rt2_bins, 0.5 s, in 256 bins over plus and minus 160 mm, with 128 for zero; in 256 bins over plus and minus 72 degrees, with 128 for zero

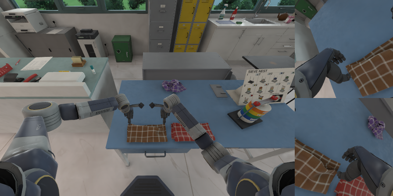R 505 -112 874, -36 -1 -93, 93 0 -36, 49, tips 15 15 124, 21 79 125, 4 79 125, -13 79 122, -28 82 109. L 503 119 872, -37 0 -93, -93 1 37, 49, tips 14 -15 124, 21 -79 125, 4 -79 126, -12 -80 122, -27 -82 109. Base. Head 0 48. Camera 113 0 1541, 67 0 -75, 0 -100 0

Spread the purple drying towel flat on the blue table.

0 160 121 157 128 105 128 125 128 128 128 128 128 128 128 128 128 128 128 128 128 128 128 161 132 158 128 104 128 124 128 128 128 128 128 128 128 128 128 128 128 128 128 128 128 128 128 128 128 128
